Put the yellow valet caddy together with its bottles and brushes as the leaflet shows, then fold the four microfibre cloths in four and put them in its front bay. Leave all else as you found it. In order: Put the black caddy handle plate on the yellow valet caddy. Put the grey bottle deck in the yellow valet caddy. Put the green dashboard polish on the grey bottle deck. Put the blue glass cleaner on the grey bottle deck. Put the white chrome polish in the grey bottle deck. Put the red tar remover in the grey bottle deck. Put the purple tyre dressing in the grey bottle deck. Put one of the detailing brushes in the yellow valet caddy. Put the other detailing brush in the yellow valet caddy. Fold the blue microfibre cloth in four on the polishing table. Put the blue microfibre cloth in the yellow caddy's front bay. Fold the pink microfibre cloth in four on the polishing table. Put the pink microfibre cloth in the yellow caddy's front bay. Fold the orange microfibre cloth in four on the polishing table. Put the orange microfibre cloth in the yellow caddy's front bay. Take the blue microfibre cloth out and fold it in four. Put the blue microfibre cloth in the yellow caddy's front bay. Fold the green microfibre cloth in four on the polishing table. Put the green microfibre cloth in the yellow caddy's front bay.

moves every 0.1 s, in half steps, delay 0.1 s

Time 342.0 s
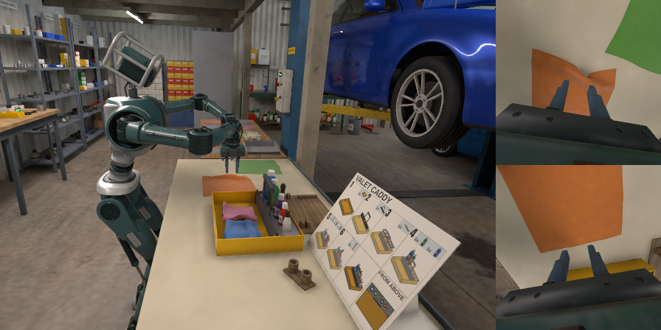C519 R482622586500600500599500517036e456568515 L475622636500600501599500516036e431554694

hold
hold
R500514500 L519512506500498500464
R500528500 L535524511
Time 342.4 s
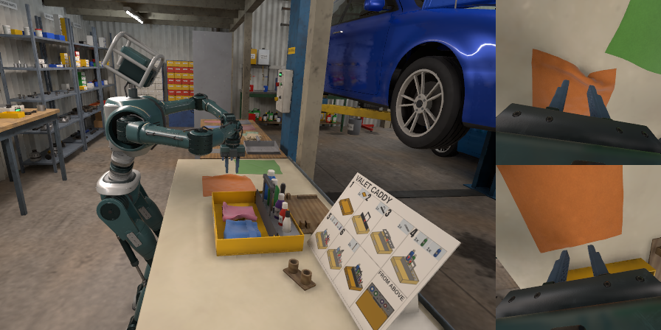C519 R482622585500600500599500516036e456569515 L475622636500600501599500516035e430554694

R500534500 L543530512498500500500
R500532500 L543528512
R498532500 L544528514
R498534500e500508502 L544528514500500498500
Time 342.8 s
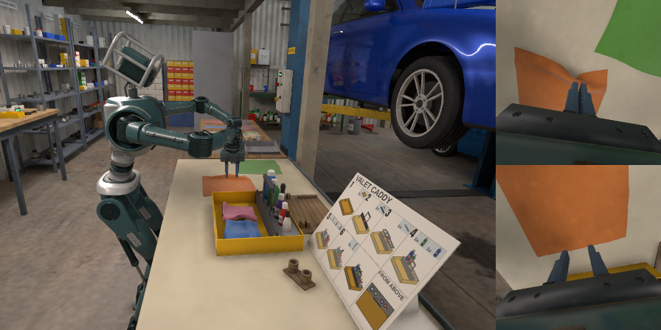C519 R482629586500600500599500516036e456571515 L484628639499600500599501517000e433558692

R498534500 L543528512e512514479
R498532500 L543528512
R498532500500500498500 L541530512
R500532500 L537536511
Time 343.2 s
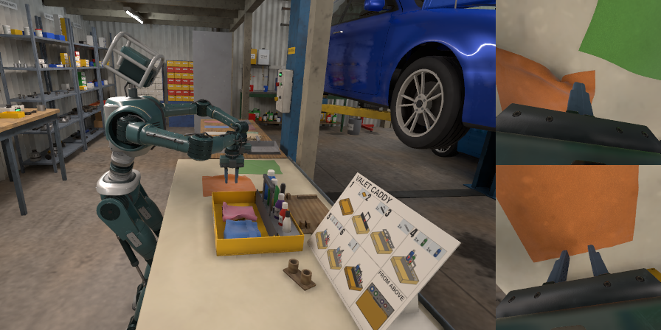C519 R481636586500600500599500516036e456574515 L493634641500600500599500517000e435561687

R498532500 L529542509
R498530500 L521542506
R498520500 L510528503
L504510500
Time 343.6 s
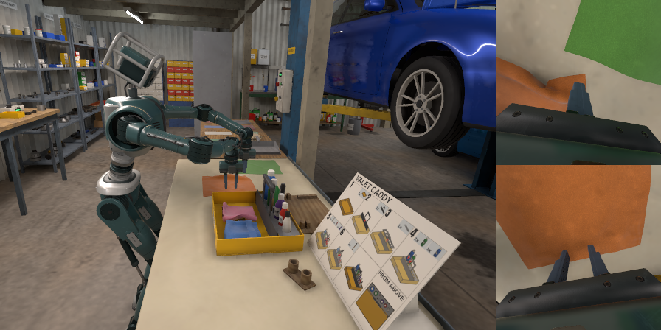C519 R481642586500600500599500516036e456577516 L498642643500600500599500517000e437567683

R500500500
L500500500
R500502500 L500502500
R500508500 L500508500
R500518500 L500516500
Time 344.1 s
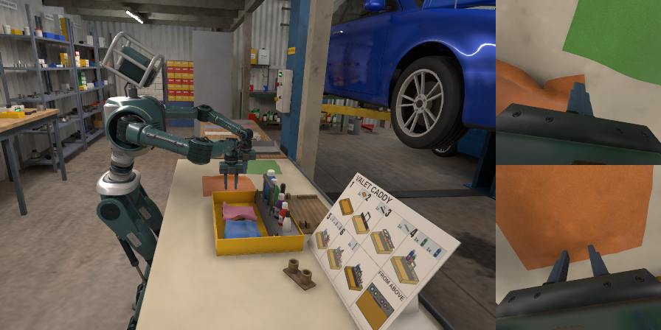C519 R481643586500600500599500516036e455577516 L498643643500600500599500517000e437568682

R500522500 L500522500
R500522500 L500522500
R500512500 L500512500
hold
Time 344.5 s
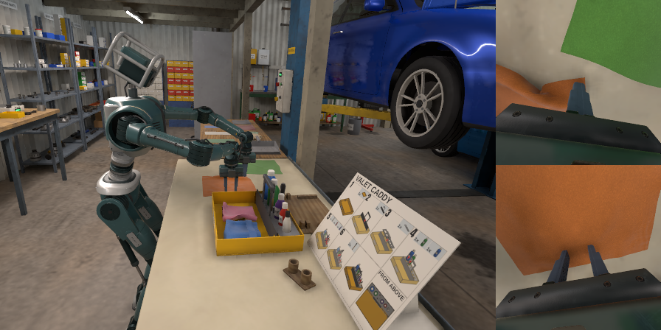C519 R481647586500600500599500516036e455579516 L498647643500600500599500517000e438570681

R500500500
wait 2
R500502500 L500502500
R500504500 L500504500
R500506500 L500506500
R500506500 L500506500
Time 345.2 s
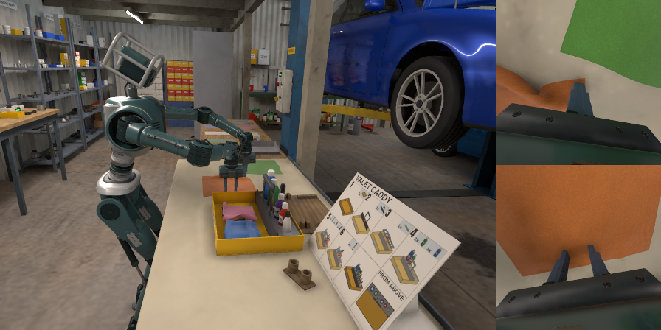C519 R481648586500600500599500516036e455580516 L498647643500600500599500517000e438571681

L500508500
R500506500
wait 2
L500506500500504500500
L504506504500512502500
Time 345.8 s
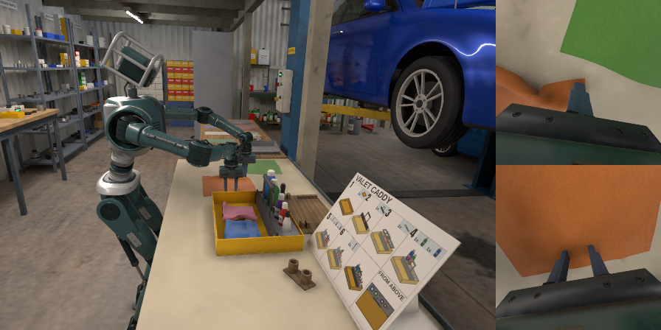C519 R481648586500600500599500516036e455580516 L498647643500600500599500517000e438571681

R500504500 L507506507500520502500
L509506507500524500500
L509506509500524500500
L509506509500522500500
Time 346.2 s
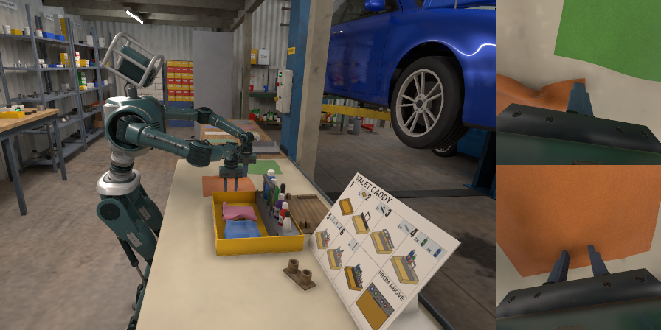C519 R481648586500600500599500516036e455580516 L499647644500600500600500505000e438571680

L507506509500522500500
L507506509500522500500
L509506509500524500500
R500506500 L509506509500524500500
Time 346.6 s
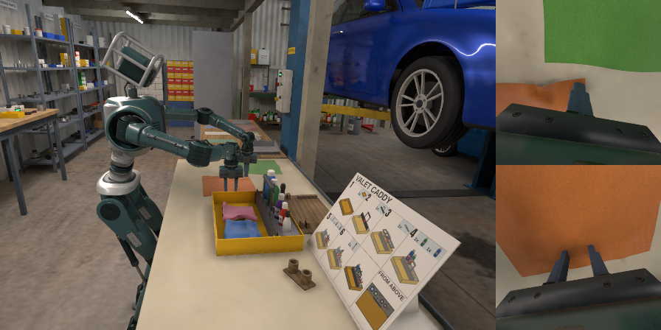C519 R481648586500600500599500516036e455580516 L501647645500600500599500489000e438572680

L507506507500518500500
hold
R500504500
hold
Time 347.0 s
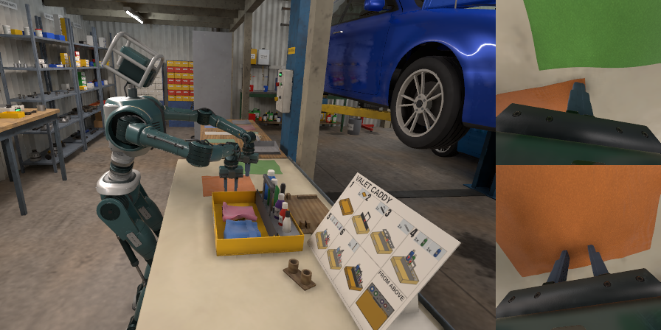C519 R481648586500600500599500516036e455580516 L502647646500600500597500477000e438572679

hold
L500494502
L500482502
L502472502
L500472500500502500500
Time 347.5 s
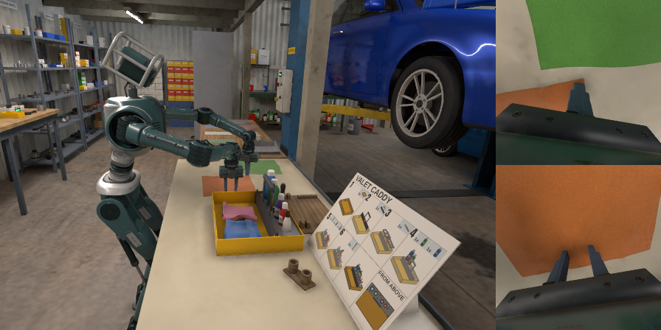C519 R481648586500600500599500516036e455580516 L502645646500600500597500477000e438572680

L500482500
hold
hold
hold
L483494492500492500536
